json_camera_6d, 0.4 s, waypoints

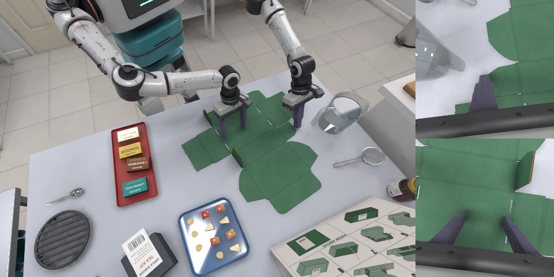R 112 -32 825, 17 65 74, -86 47 -21, 85. L 383 -59 830, 24 71 66, -85 48 -21, 0. Base. Camera 1496, -4 -47 -88
{"right": {"position": [0.112, -0.032, 0.825], "rotation": [0.485, 0.600, -0.636, -0.858, 0.469, -0.211], "gripper": 0.085}, "left": {"position": [0.383, -0.059, 0.830], "rotation": [0.463, 0.518, -0.719, -0.854, 0.477, -0.206], "gripper": 0.000}, "base": [0.000, 0.000, 0.000]}

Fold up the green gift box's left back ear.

{"right": {"position": [0.112, -0.026, 0.837], "rotation": [0.486, 0.604, -0.632, -0.857, 0.472, -0.208], "gripper": 0.085}, "left": {"position": [0.375, -0.060, 0.814], "rotation": [0.495, 0.504, -0.708, -0.856, 0.424, -0.296], "gripper": 0.000}, "base": [0.000, 0.000, 0.000]}
